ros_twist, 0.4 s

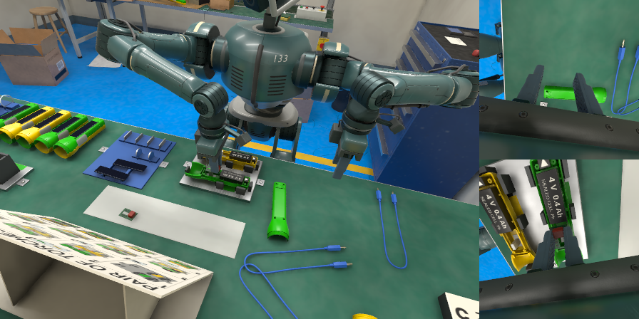R 408 -35 75, -8 4 -100, 100 0 -8, 15. L 369 271 134, 0 0 -100, 100 1 0, 44. Base. Camera 894 137 571, -72 -16 -67, -27 96 6

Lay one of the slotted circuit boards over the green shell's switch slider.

right_twist: {linear: {x: 0.001, y: 0.000, z: -0.023}, angular: {x: 0.02, y: 0.00, z: 0.00}}
right_gripper: {position: 0.010}
left_twist: {linear: {x: 0.000, y: 0.000, z: 0.000}, angular: {x: 0.00, y: 0.00, z: 0.00}}
left_gripper: {position: 0.044}
cmd_vel: {linear: {x: 0.000, y: 0.000}, angular: {z: 0.000}}
